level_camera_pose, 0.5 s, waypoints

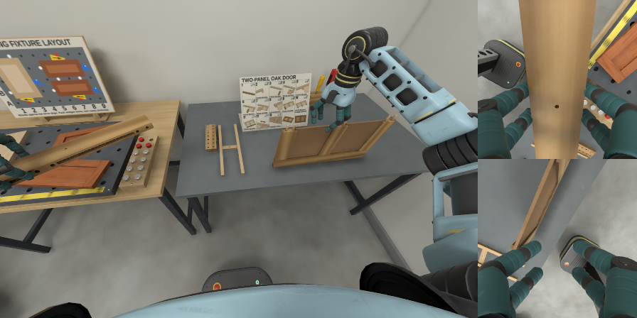R 294 343 440, 0 100 0, 60 0 -80, 36, tips 18 -26 132, 19 26 131, -19 26 131, -19 -26 131. L -502 294 206, 0 100 0, -64 0 77, 52, tips 18 34 130, 19 -34 131, -19 -34 131, -19 34 131. Base. Camera 664, 0 78 63, 100 0 0
R573586360500600500560500420036t500500500i500500500m500500500r500500500 L374573302500600500436500577052t500500500i500500500m500500500r500500500 B500500500

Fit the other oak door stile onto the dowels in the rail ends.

R574586361500600500560500420036 L375573302501600500436500577037t500472492i500545481m500545480r500457481 B491502507
